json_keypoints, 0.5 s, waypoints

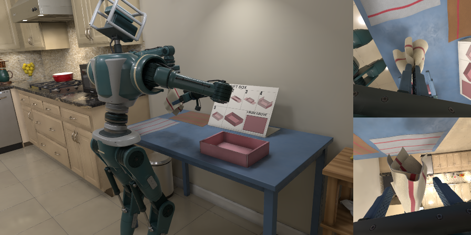R 378 -45 1022, -1 92 -40, -99 -6 -11, 83. L 394 32 1103, -2 -5 -100, 87 -49 1, 5. Base. Camera -717 -1188 1374, 65 70 -28, 72 -69 -7
{"right": {"points": [378.4, -154.8, 1069.6, 428.5, -41.7, 1027.9, 326.6, -47.4, 1016.4]}, "left": {"points": [396.5, 38.4, 1222.9, 404.9, 26.2, 1103.1, 383.4, 38.3, 1102.9]}, "base": [0.0, 0.0, 0.000]}

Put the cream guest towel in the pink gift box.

{"right": {"points": [377.1, -142.1, 1065.5, 422.8, -29.3, 1023.2, 329.8, -34.5, 1012.7]}, "left": {"points": [396.5, 38.4, 1222.9, 402.9, 27.3, 1103.1, 385.5, 37.2, 1103.0]}, "base": [0.0, -0.1, 0.000]}
